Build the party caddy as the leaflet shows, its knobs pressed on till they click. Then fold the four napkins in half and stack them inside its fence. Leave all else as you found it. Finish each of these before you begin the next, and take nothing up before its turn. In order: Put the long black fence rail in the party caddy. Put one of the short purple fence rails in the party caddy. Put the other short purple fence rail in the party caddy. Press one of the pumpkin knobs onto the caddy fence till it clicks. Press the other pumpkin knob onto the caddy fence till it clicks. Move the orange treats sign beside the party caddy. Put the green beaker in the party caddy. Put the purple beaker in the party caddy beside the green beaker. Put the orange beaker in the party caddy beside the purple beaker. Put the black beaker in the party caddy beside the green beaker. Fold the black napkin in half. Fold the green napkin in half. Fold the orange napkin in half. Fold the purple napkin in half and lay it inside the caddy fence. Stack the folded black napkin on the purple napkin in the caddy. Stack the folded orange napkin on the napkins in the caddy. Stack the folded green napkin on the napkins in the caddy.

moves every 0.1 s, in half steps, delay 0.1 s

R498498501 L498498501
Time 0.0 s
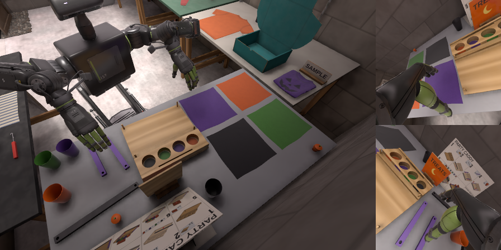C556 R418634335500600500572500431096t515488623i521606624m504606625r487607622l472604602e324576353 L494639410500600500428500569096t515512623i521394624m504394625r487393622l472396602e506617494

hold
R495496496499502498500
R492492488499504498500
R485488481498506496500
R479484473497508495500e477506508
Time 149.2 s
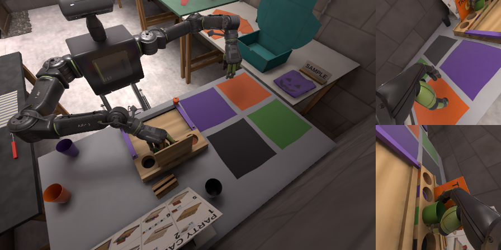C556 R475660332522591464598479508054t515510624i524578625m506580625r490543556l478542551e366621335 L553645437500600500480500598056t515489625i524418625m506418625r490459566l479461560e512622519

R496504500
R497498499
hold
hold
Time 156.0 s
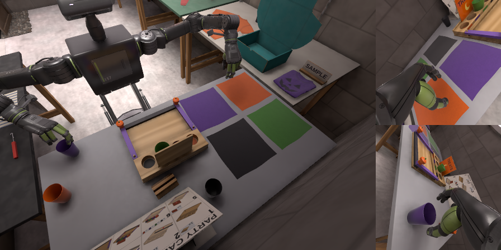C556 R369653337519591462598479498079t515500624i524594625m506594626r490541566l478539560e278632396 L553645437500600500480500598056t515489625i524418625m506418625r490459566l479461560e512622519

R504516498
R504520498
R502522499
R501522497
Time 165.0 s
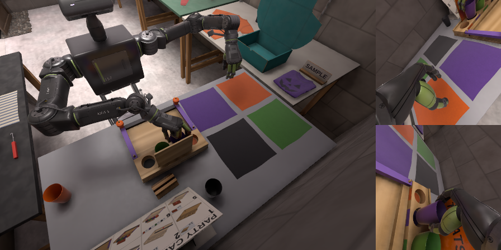C556 R491652341521591464598479505054t515511624i524580625m506582626r489543556l478542550e383618339 L553645437500600500480500598056t515489625i524418625m506418625r490459566l479461560e512622519

R498508501499506498500e505502502
R498510501e505504502
R498508501
R498510501
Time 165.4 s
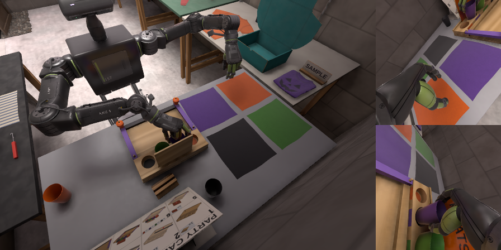C556 R491654341520591462598479501054t515511624i524580625m506582626r489543556l478542550e383618339 L553645437500600500480500598056t515489625i524418625m506418625r490459566l479461560e512622519

R498510501
R496508502
R496508500t502509500
R497508499
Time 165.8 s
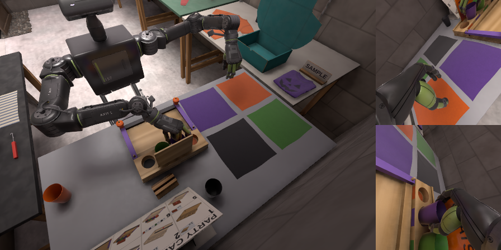C556 R491656341520591463598479501054t515511624i524580625m506582626r489543556l478542550e383620339 L553645437500600500480500598056t515489625i524418625m506418625r490459566l479461560e512623519

R498506501
R498506501
hold
R496504500
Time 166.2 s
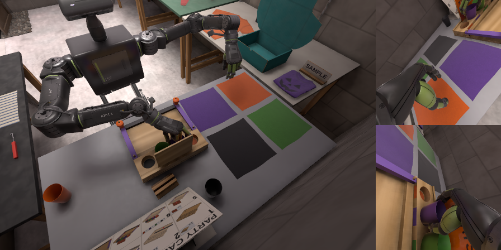C556 R491658341520590462598479501054t516511625i524580625m506582626r489543556l478542550e383621339 L553645437500600500480500598056t515489625i524418625m506418625r490459566l479461560e512623519

R496502502t499509499
R498502501
R498502501
R497502499
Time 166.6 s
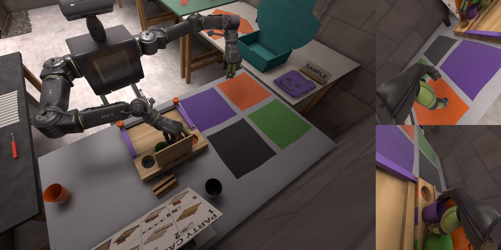C556 R490659341520591462598479501054t516511624i524580625m506582626r489543556l478542550e383621339 L553645437500600500480500598056t515489625i524418625m506418625r490459566l479461560e512623519

R497502499
R497504499
hold
R497498499
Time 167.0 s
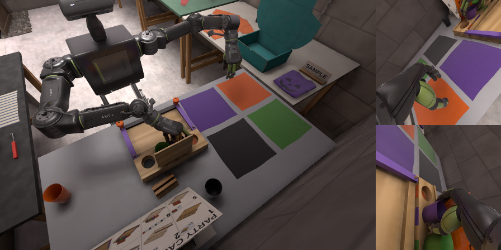C556 R491660341520590462598478501054t514512624i524580625m506582626r489543556l478542550e383622339 L553645437500600500480500598056t515489625i524418625m506418625r490459566l479461560e512622519

hold
R497498499
hold
R498498501
hold
Rt501504500i500498500m500497500
Rt500501500i500500501m500499500
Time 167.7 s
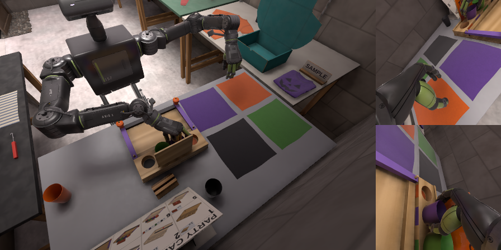C556 R491660341520590462598479501055t515511624i524580625m506582626r489543556l478542550e383622339 L553645437500600500480500598056t515489625i524418625m506418625r490459566l479461560e512623519

Rt500498500i500502500m500502500
Rt500496500i500504500m500504500
Rt500495500i500507499m500506500r500499502l500499501
Ri500505500m500504500r501497503l501498505
Rt500498500m500501500r500498506l500499504
Rr500499504l501498504
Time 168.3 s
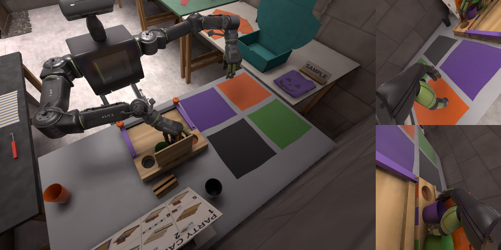C556 R491660341520590462598479501066t515506624i524587625m506588626r490541558l478541552e383622339 L553645437500600500480500598056t515489625i524418625m506418625r490459566l479461560e512623519

Rr500500503l501499504
Rr500500502l501499504
Rr500500502
Rr500500502
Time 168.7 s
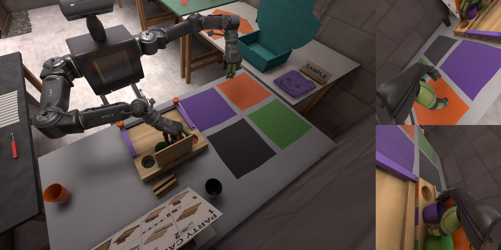C556 R491660341520590462598479501067t515506624i524587626m506588626r490540562l479539558e383622339 L553645437500600500480500598056t515489625i524418625m506418625r490459566l479461560e512623519

Rr500500502l500500501
R497494499r500500502
R497490499
R496484500r500500501
R496476502
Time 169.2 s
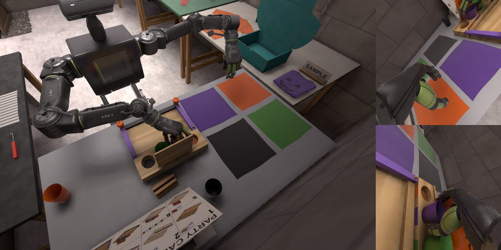C556 R491659341520590462598479501067t515506624i524587626m506588626r490540565l478539559e383621339 L553645437500600500480500598056t515489625i524418625m506418625r490459566l479461560e512623519

R495468503
R489462506
R478460509
R464460512
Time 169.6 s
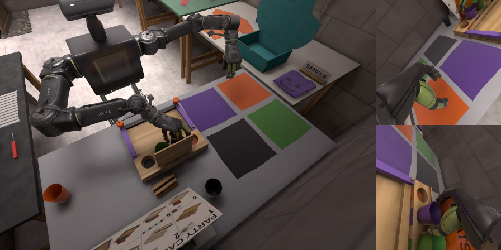C556 R490653341520590462598479501067t515506624i524587626m506588626r490540566l478539559e382618339 L553645437500600500480500598056t515489625i524418625m506418625r490459566l479461560e512623519

R449464511502500499500t500494500i500506500m500506499
R437470504502502499500
R427482490e437490488
R423488477503504501500m500502500e426492489
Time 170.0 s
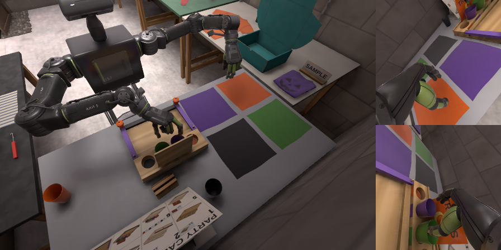C556 R480646343520591463598478500075t514502624i524592626m506592625r490540566l478539559e374615337 L553645437500600500480500598056t515489625i524418625m506418625r490459566l479461560e512623519

R420494467504504500500e421500491
R418496459504504498500e414504495
R416498456e414510500
R418498455502504499500e414510504
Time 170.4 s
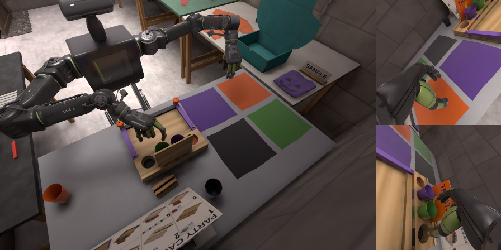C556 R463645337520591464597477497078t514500624i524593626m506594625r490540566l478539559e356615335 L553645437500600500480500598056t515489625i524418625m506418625r490459566l479461560e512623519

R419500457504504500500
R418498455504504500500
R418498455502504499500
R418500455502504499500
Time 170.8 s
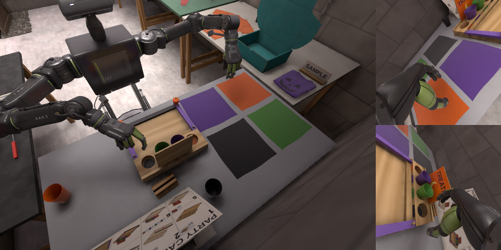C556 R445645327520592465597477494079t514500624i524593626m506594625r490540566l478539559e337617336 L553645437500600500480500598056t515489625i524418625m506418625r490459566l479461560e512622519

R418500455502504499500
R417498453503504501500
R418498455504504500500
R418498455504504498500
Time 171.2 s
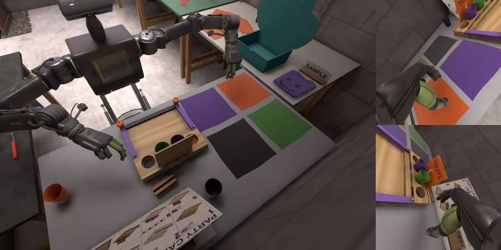C556 R428645317520592466597476491079t514500624i524593626m506594625r490540566l478539559e321620342 L553645437500600500480500598056t515489625i524418625m506418625r490459566l479461560e512622519

R418500455502504499500
R417500453502506499500
R417500453502506499500
R418500455503504501500
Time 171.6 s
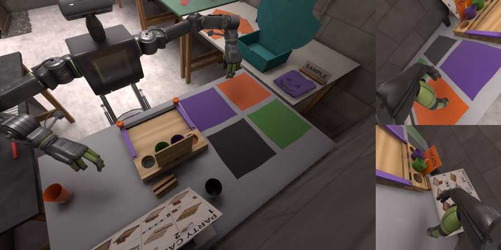C556 R410644307520592467596475488079t514500624i524593626m506594625r490540566l478539559e309623349 L553645437500600500480500598056t515489625i524418625m506418625r490459566l479461560e512622519

R422502457503504501500
R427504459502504499500
R433510463502502499500
R441514470502502499500
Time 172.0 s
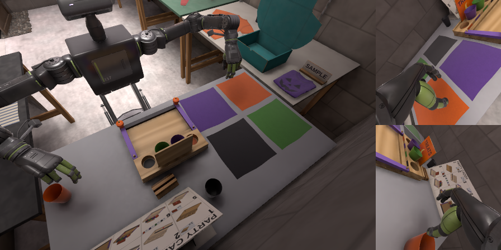C556 R394645298520593468595474485079t514500624i524593626m506594625r490540566l478539559e301624356 L553645437500600500480500598056t515489625i524418625m506418625r490459566l479461560e512622519

R451518476
R460522480
R469522484
R474522489
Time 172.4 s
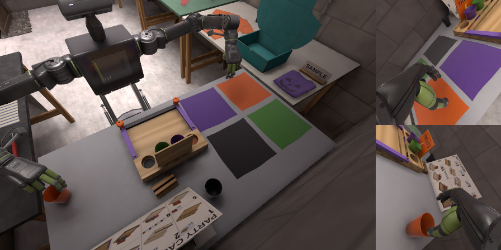C556 R383649292520593468595474484079t514500624i524593626m506594625r490540566l478539559e297625360 L553645437500600500480500598056t515489625i524418625m506418625r490459566l479461560e512622519

R482516491
R488510495
R494504497
hold
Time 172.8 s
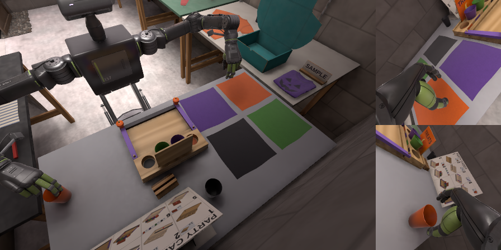C556 R379652290520593468595474484079t514500624i524593626m506594625r490540566l478539559e296625361 L553645437500600500480500598056t515489625i524418625m506418625r490459566l479461560e512622519

R500500500
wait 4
R502500499
hold
hold
hold
R500504500
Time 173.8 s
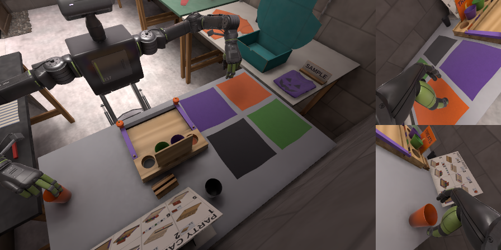C556 R379653290520593468595474484079t514500624i524593626m506594625r490540566l478539559e296626361 L553645437500600500480500598056t515489625i524418625m506418625r490459566l479461560e512622519

R502508499
R503514501
R503520501
R502526499
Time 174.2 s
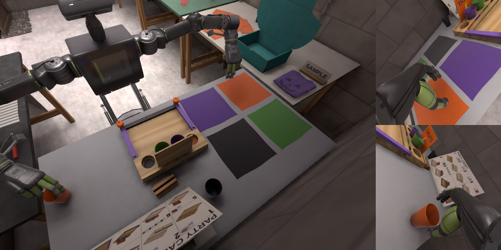C556 R379655290520593468595474484079t514500624i524593626m506594625r490540566l478539559e296626361 L553645437500600500480500598056t515489625i524418625m506418625r490459566l479461560e512622519

R500526500
R500524500
R500522500
R499516498
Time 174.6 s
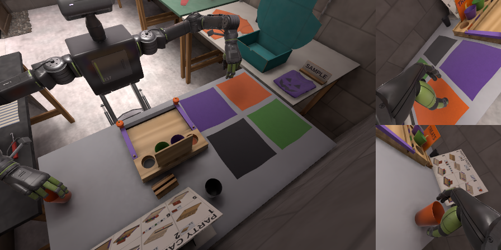C556 R379661290520593468595474484079t514500624i524593626m506594625r490540566l478539559e295626361 L553645437500600500480500598056t515489625i524418625m506418625r490459566l479461560e512622519

R499510498
R500506500
R500502500
hold
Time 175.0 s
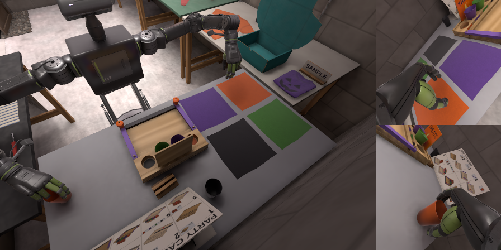C556 R379663290520593468595474484079t514500624i524593626m506594625r490540566l478539559e295627361 L553645437500600500480500598056t515489625i524418625m506418625r490459566l479461560e512622519

Rt501506500i500496500m500495500
hold
Rt500506500i500496500m500495500
Rt500505500i500496500m500495500
Rt500505500i500496500m500495500
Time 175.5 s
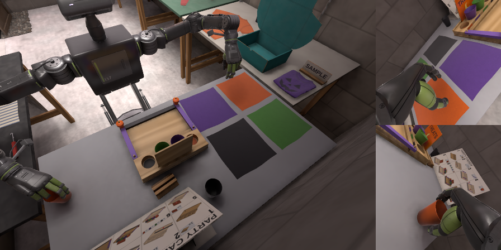C556 R379663290520593468595474483069t515505624i524589626m506589625r490540566l478539559e295627361 L553645437500600500480500598056t515489625i524418625m506418625r490459566l479461560e512622519

Rt500505500i500496500m500495500
Rt500505500i500496500m500495500
Rt500505500i500495500m500495500
Rt500499500m500501500
Rt500499500i500495500m500501500
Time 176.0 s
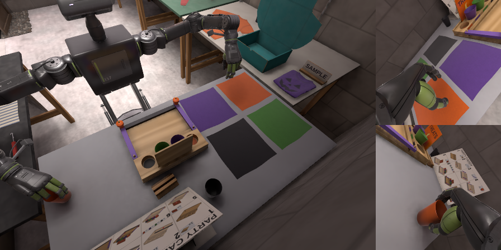C556 R379663290520593468595474483057t515510624i524583626m506583625r490540566l478539559e295627361 L553645437500600500480500598056t515489625i524418625m506418625r490459566l479461560e512622519

Ri500495500
Rt500502500i499500500m500499500
Rt500507500i499499500m500497500r500500499l501500499
Rt500511499i499498499m500495499r500500497l501500497
